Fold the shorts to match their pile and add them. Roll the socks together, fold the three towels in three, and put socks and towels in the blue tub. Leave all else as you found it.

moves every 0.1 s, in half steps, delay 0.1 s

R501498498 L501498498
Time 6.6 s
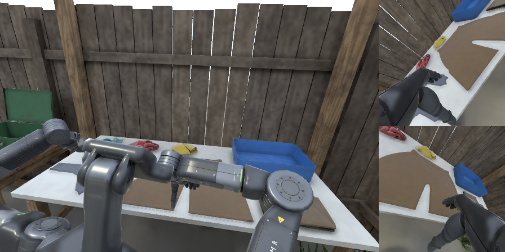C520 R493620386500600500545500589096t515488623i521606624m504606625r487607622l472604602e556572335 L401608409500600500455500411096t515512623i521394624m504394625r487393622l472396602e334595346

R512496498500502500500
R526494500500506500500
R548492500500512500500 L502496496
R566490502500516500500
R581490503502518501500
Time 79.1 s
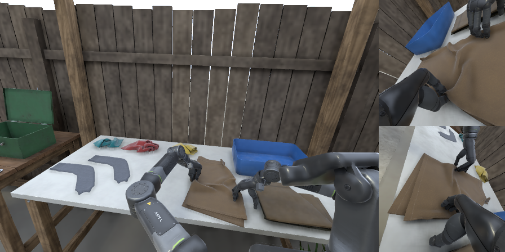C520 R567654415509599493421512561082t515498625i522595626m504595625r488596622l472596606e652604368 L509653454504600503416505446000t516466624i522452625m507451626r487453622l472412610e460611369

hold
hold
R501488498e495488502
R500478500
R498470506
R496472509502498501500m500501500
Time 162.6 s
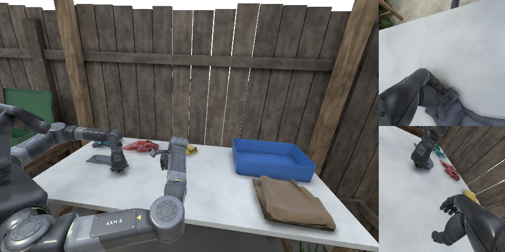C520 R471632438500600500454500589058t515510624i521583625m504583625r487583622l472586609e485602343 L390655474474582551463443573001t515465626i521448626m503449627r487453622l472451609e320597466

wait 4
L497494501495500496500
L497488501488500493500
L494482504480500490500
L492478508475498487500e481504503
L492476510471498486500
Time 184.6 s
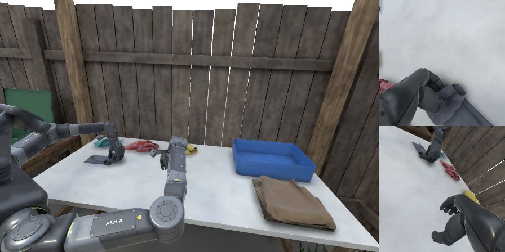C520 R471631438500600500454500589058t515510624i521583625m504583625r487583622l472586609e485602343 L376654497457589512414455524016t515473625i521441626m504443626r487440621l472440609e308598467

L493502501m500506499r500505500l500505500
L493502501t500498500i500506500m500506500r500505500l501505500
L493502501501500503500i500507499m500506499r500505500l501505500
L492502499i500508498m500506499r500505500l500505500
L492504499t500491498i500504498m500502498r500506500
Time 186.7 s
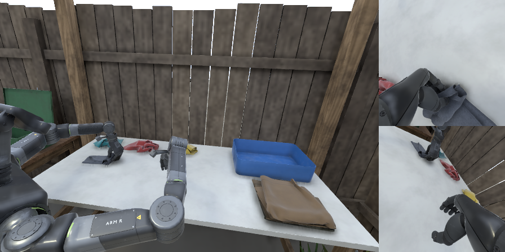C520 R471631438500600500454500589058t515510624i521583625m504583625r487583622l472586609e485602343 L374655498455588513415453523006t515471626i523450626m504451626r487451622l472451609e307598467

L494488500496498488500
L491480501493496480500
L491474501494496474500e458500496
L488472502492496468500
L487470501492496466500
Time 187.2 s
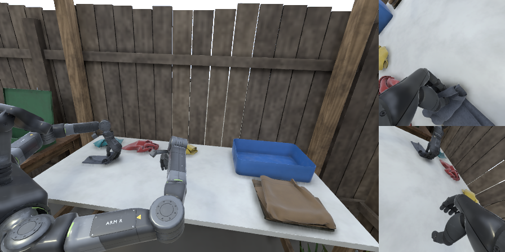C520 R471631438500600500454500589058t515510624i521583625m504583625r487583622l472586609e484602343 L373650498471595507407470523006t515471625i523449626m504450626r487452622l472451609e298599466

L484472502490496466500
L482470501491496464500
L477470503493496465500
L471474503493496465500
L470480505492496466500
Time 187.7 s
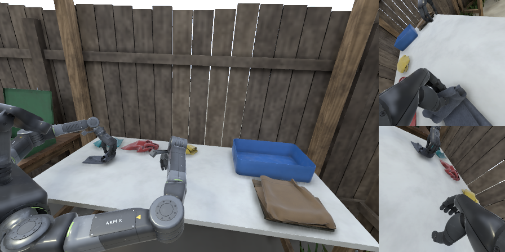C520 R471631438500600500454500589058t515510624i521583625m504583625r487583622l472586609e485602343 L369644499501600500402501521006t515470625i523449626m504450627r487452622l472451609e283604463

L468490504492496466500
L468498504493496465500
L465502505493496465500
L466506503493496465500
L469508502493496465500
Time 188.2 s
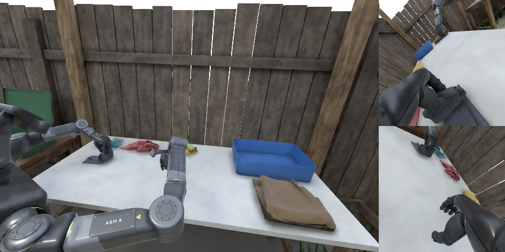C520 R471631438500600500454500589058t515510624i521583625m504583625r487583622l472586609e485602343 L363643500528596495406528517006t515470625i523449626m504450627r487452622l472451609e272610458

L471512501494496467500e465522479
L478516502495496470500
L482516501495498476500
L487514499497498481500
L494506500
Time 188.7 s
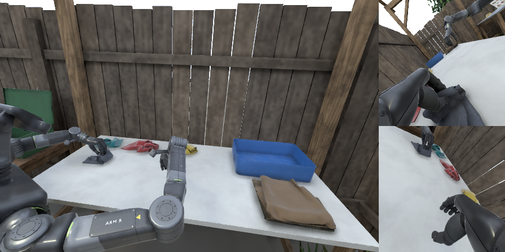C520 R471631438500600500454500589058t515510624i521583625m504583625r487583622l472586609e485603343 L358646501551585492415552513006t515469625i523448626m504449627r487452622l472451609e263616453

L499502497
hold
hold
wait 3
L502496496
hold
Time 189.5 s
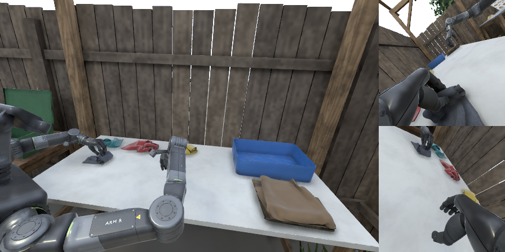C520 R471631438500600500454500589058t515510624i521583625m504583625r487583622l472586609e485602343 L358647501553584492417554512006t515469625i523448626m504449627r487452622l472451609e262617452

hold
hold
L494500498499500497500
L489502500500500496500e497514497
L487502501499500493500e496518494
L487502501e498516495
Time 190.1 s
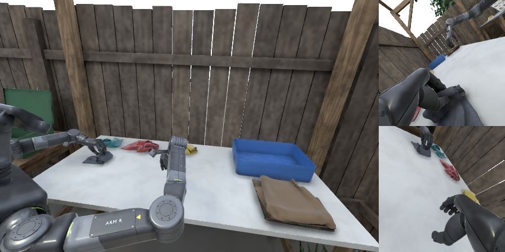C520 R471632438500600500454500589058t515510624i521583625m504583625r487583622l472586609e485603343 L357647501555583492418556512006t515469625i523448626m504449627r487452622l472451609e262619451

L492500499
hold
hold
hold
L501496498501500498500
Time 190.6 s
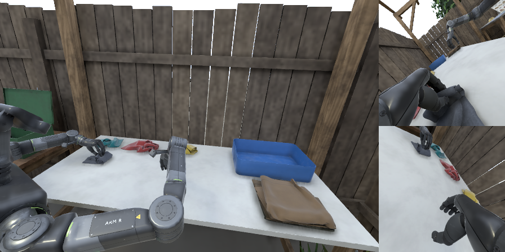C520 R471632438500600500454500589058t515510624i521583625m504583625r487583622l472586609e484602343 L355648501556582491419557512006t515469625i523448626m504449627r487452622l472451609e261619451

hold
hold
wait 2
L498496499501500507500t501481494i497508497m500504497r500497500l499496501
L496492498501500513500t500500499i499488502m499485501r499484502l496484503
L496486498502500520500t500523500i500471502m500465500r499463501l498464501
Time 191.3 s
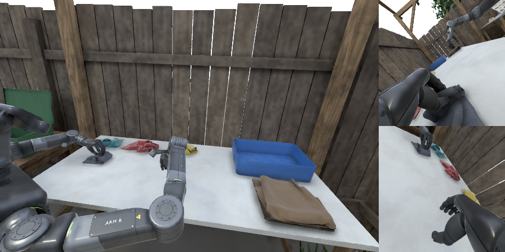C520 R471631438500600500454500589058t515510624i521583625m504583625r487583622l472586609e484602343 L355648501555583492417555512006t515469625i522447626m504448627r487450623l472449610e262619451

L497484497504500526500t500531500i499466500m501462499r500465500l502466499
L499480497507500531500t500529499i499474498m501473497r501477498l503473495
L503476497506500533500t500514499i499483497m500488498r502489498l503487496
L505472498505500535500i500492498m500496499r501492498l501492497
L508470497505502535500
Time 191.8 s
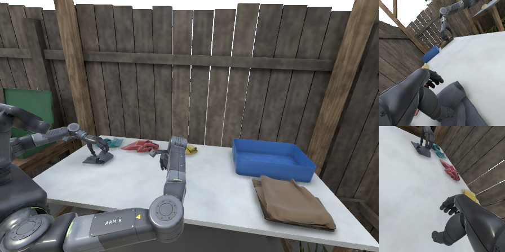C520 R471631438500600500454500589058t515510624i521583625m504583625r487583622l472586609e484602343 L354644501533594495407533514077t515500624i521409626m504408626r487411622l472409609e265613454

L510470498505502535500
L510472496505500535500r500499500
L510476496505500535500
L513480495507500535500e542466520
L520486493506500533500
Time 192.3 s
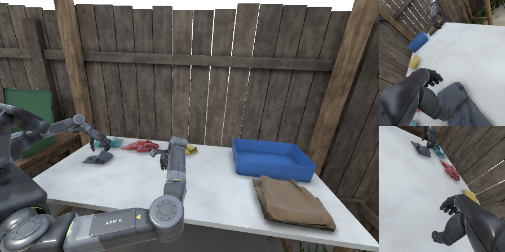C520 R471631438500600500454500589058t515510624i521583625m504583625r487583622l472586609e485602343 L355638501503600499401503515079t515500625i521407625m504407625r487406621l473406607e274606460

L528492490506502528500
L538496488504502526500
L541496485504502526500
L534498486505500524500
L522500490504500521500
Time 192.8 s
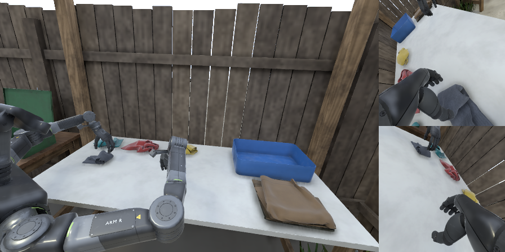C520 R471631438500600500454500589058t515510624i521583625m504583625r487583622l472586609e485602343 L363637499478598503404478516079t515500625i521407625m504407625r487406621l473406607e288601464

L510508496504500517500
L503518497501500513500
L501526498502500510500
L499532497501500509500
L501528498501502507500
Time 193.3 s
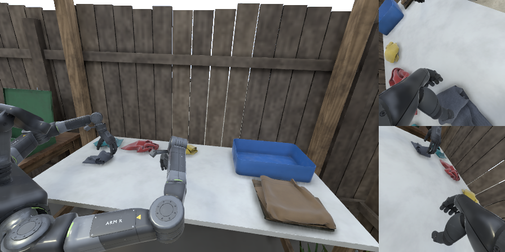C520 R471631438500600500454500589058t515510624i521583625m504583625r487583622l472586609e485602343 L364641498466594506407465515079t515500625i521407625m504407625r487406621l473406607e293601465

L501522498e506502500
L501512498501500503500
hold
hold
hold
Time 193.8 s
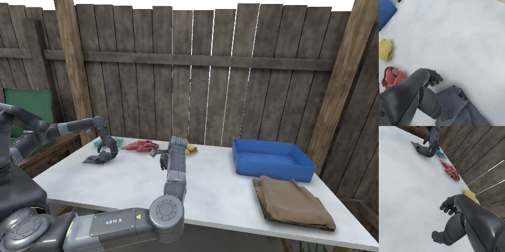C520 R471631438500600500454500589058t515510624i521583625m504583625r487583622l472586609e484602343 L364646498463593506409462515079t515500625i521407625m504407625r487406621l473406607e294601466

hold
hold
hold
L496496498
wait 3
L498502499
L498506499500498500500
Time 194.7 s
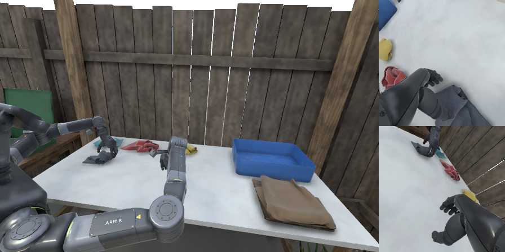C520 R471631438500600500454500589058t515510624i521583625m504583625r487583622l472586609e484602343 L364645498463593506409462515079t515500625i521407625m504407625r487406621l473406607e293601465

L498512499500496500500
L496516498501494498500
L496518498501492498500
L496518498500492500500
L497514497
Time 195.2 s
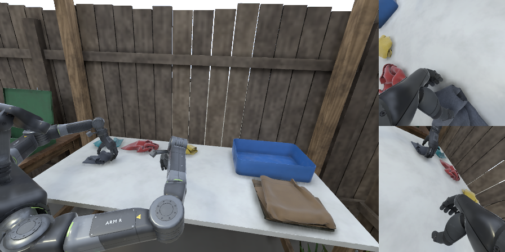C520 R471631438500600500454500589058t515510624i521583625m504583625r487583622l472586609e484602343 L364649498463593504408463511079t515500625i521407625m504407625r487406621l473406607e292603465

L498510499500496500500
L498504499
hold
hold
hold
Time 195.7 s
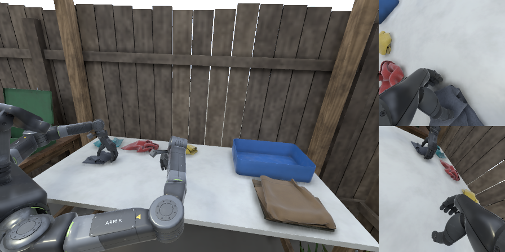C520 R471631438500600500454500589058t515510624i521583625m504583625r487583622l472586609e484602343 L363652498463593503408463509079t515500625i521407625m504407625r487406621l473406607e292603465

L496498498t500496500i500505500m500505500r500505500l500505502
L496498498501500503500
L494500498t500496500i500505500m500505500r500505500l500505501
L496500498t500496500i500505500m500505500r500505500l500505500
L494500500499500502500t500496500i500505500m500505500r500505500l500504500
L494498500t500496500i500505500m500505500r500505500l500505500
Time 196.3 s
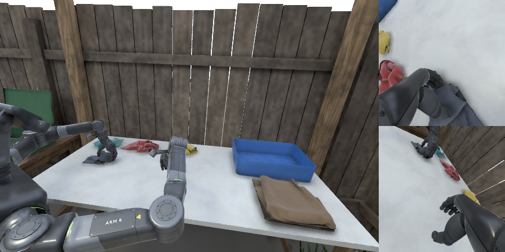C520 R471631438500600500454500589058t515510624i521583625m504583625r487583622l472586609e484602343 L363652498462592503408461508066t515495625i521414625m504414625r487413621l473414609e291603465

L494500500501500503500t500496500i500505500m500505500r500505500l500505500
L494500498t500496500i500505500m500505500r500505500l500505500
L494500498t500496500i500505500m500505500r500505500l500505500
L494500500499500502500t500496500i500505500m500505500r500505500l500505500
L494500500t500496500i500505500m500505500r500505500l500505500
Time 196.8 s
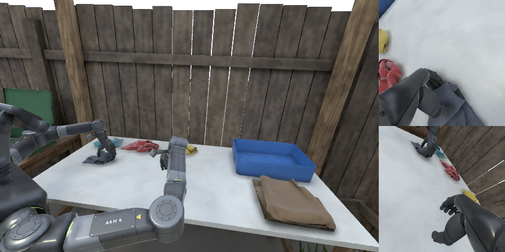C520 R471631438500600500454500589058t515510624i521583625m504583625r487583622l472586609e484602343 L361652499460592503409460508052t515489625i521422625m504422626r487422622l473422609e291603465

L494500498501500503500t500496500i500505500m500505500r500505500l500505500
L494500498t500495500i500505500m500505500r500505500l500505500
L494500500501500503500t500495500i500505500m500505500r500505500l500505500
L494500500t500495500i500505500m500505500r500505500l500505500
L494500500t500495500i500505500m500505500r500505500l500505500
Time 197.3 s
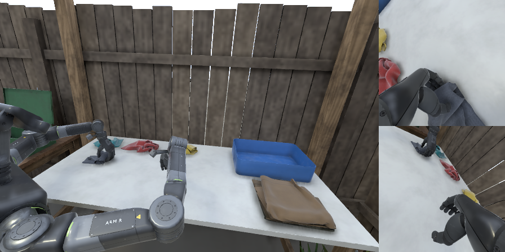C520 R471631438500600500454500589058t515510624i521583625m504583625r487583622l472586609e484602343 L360653499458591504410458508039t515483625i521429625m504429626r487429622l472429609e291603465

L494500498499500502500t500494500i500505500m500506500r500505500l500505500
L494500498t500494500i500505500m500506500r500505500l500505500
L494500498501500503500t500494500i500505500m500506500r500505500l500505500
L494502500501500503500t500494500i500505500m500506500r500505500l500505500
L494500500t500493500i500506500m500506500r500505500l500505500
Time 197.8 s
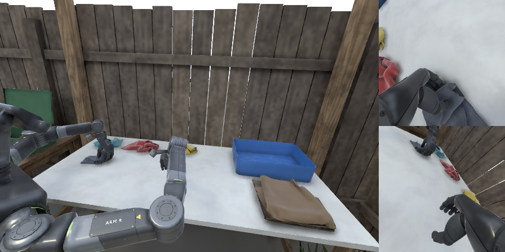C520 R471631438500600500454500589058t515510624i521583625m504583625r487583622l472586609e484602343 L359654499457590504410456508025t515476625i521436626m504437626r487436622l472437609e290604465

L494502500499500502500t500493500i500506500m500506500r500505500l500505500
Lt500492499i500507499m500507499r500505500l500505500
L494502498501500503500t500490499i500507499m500507499r500505500l500505500
L494502500t500495499i500507499m500507499r500505500l501506500
L492502499i500507500m500507499r500505500l501506500
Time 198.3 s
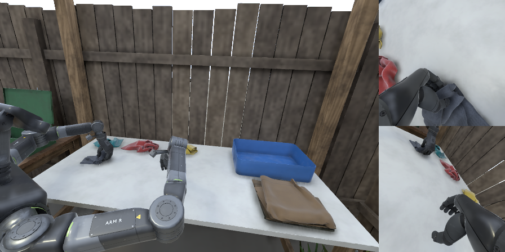C520 R471631438500600500454500589058t515510624i521583625m504583625r487583622l472586609e484602343 L357654499455589504411455508015t515474626i521442626m504444627r487444622l472445609e290604465

L492502499499500502500i500507499m500508498r500505500l501505500
L492502499i500509498m500508498r500505500
L494504500501500503500t501487498i499506498m500504498r500506500
L494504500501500503500t501479495i499508497m501504497
Lt502472493i499511496m501506497
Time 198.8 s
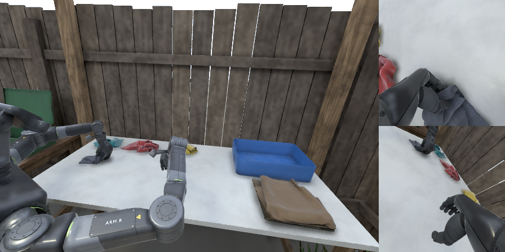C520 R471631438500600500454500589058t515510624i521583625m504583625r487583622l472586609e484602343 L356655499454588504412453508013t515477626i521449626m503449626r487451622l473451609e290604465

Lt502471492i499510496m501507497
hold
Lt502472492i498511496
hold
hold
Lm501508496
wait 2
L496496498499500493500
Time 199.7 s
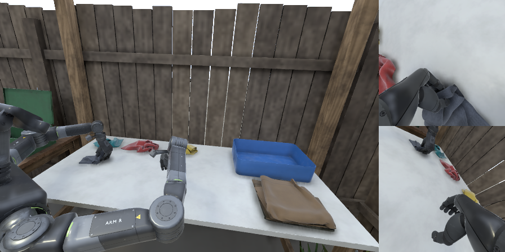C520 R471632438500600500454500589058t515510624i521583625m504583625r487583622l472586609e484602343 L356655499453588504412453508010t515474626i520449626m505449626r487452622l473451609e290604465

L494490498499500487500
L492484499498500478500
L491480501497500471500t502473492
L487478499497500466500
L487476499496500464500e448506480
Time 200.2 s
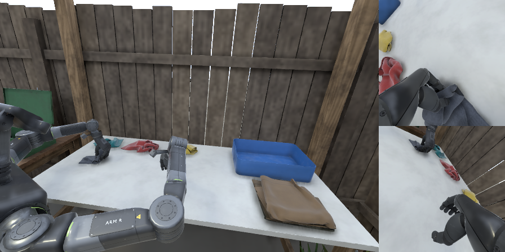C520 R471631438500600500454500589058t515510624i521583625m504583625r487583622l472586609e484602343 L355652499468595503406468509009t515473626i520449626m505449626r487452623l473451609e284605463

L485476500496500464500
L482476501496498464500
L477478499496498464500
L472478499498498462500
L471486501498498462500
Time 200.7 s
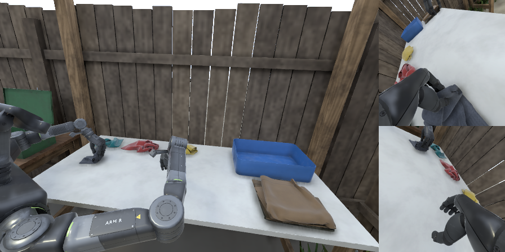C520 R471631438500600500454500589058t515510624i521583625m504583625r487583622l472586609e484602343 L351646499502600500400502509009t515472626i520449626m505449626r487452623l473451609e267608456

L470492500498498464500i500513495
L468498500496498464500
L466498499496498464500
L465500501498496464500
L468502500498496464500m500508496
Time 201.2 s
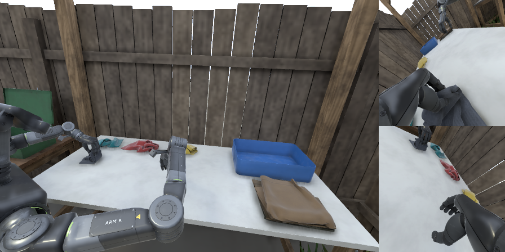C520 R471631438500600500454500589058t515510624i521583625m504583625r487583622l472586609e484602343 L345646500531595498405531507009t515472626i522449626m505449627r487452623l473451609e258612449

L472508499498498464500
L477510499498498469500
L481512499499498476500
L488510497500498480500
L494504498
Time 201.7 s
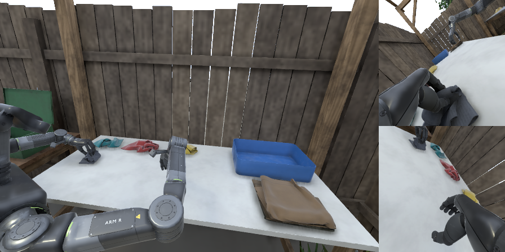C520 R471631438500600500454500589058t515510624i521583625m504583625r487583622l472586609e484602343 L340648500554584498416554504008t515472626i522449626m504449627r487452623l473451609e251614442

L497500497500500496500
hold
L501498498
hold
hold
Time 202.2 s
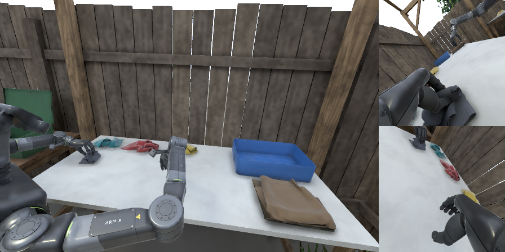C520 R471631438500600500454500589058t515510624i521583625m504583625r487583622l472586609e484602343 L339648500557582497418557504008t515472626i522449626m504449627r487452623l473451609e250614442

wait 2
L499494497500500506500t501479494i498508497m500504497r500498500l498497501
L496492498501500513500t500497499i500489502m499488501r499486502l497486503
L494486498502500520500t500518499i500468501m499469500r498468502l498465501
L494482498502500527500t500526499i500465499m500466500r499462499l501461497
L499476497500498530500t500527499i499471497m501476498r501473497l502474496
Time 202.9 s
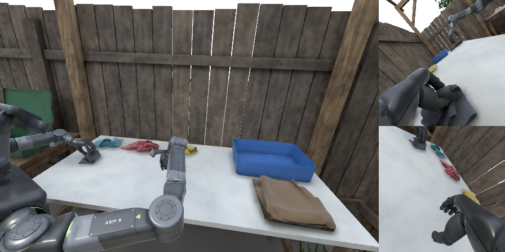C520 R471631438500600500454500589058t515510624i521583625m504583625r487583622l472586609e484602343 L338647500548587498413549504036t515479625i522429628m503428628r485430625l469427612e250613442

L503474497501496533500t500513499i499487498m501487498r502488497l502488497
L506470496501494535500i500496499r502495498l501496499
L508466497501494535500t500499500
L508466497501494533500
L504466500500494530500e527482524
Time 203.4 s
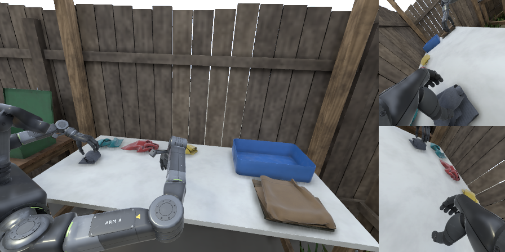C520 R471631438500600500454500589058t515510624i521583625m504583625r487583622l472586609e484602343 L338641500521598499402521500073t515498624i521409625m504409626r488409621l472407608e255610447

L501468503500488522500e517480516
L499468508499484513500
L495470513499482508500
L494468519500482506500
L492470525500482506500
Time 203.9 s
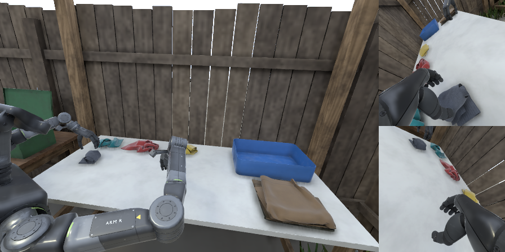C520 R471631438500600500454500589058t515510624i521583625m504583625r487583622l472586609e485602343 L337634502506600500401506488073t515497624i521409625m504409626r488408621l472407608e258606449

L490470528500482506500
L490472528500482506500
L490472528500480506500
L489474526501480503500
L487474525503478499500
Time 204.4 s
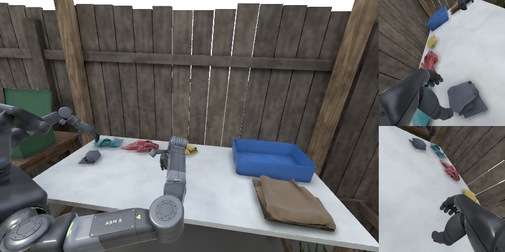C520 R471631438500600500454500589058t515510624i521583625m504583625r487583622l472586609e485603343 L335627510501600500404501472073t515497624i521409625m504409626r488408621l472407608e261604452

L486476524504476495500
L484476524505476493500
L484478524506476492500
L484478524506474490500
L484480522506476492500
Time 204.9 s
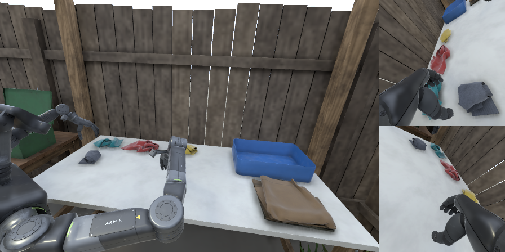C520 R471631438500600500454500589058t515510624i521583625m504583625r487583622l472586609e485603343 L331622516505600503411506455073t515497624i521409625m504409626r488408621l472407608e260604451

L484482522505478493500
L487486516503482493500
L489490511502486494500
L494494504
hold
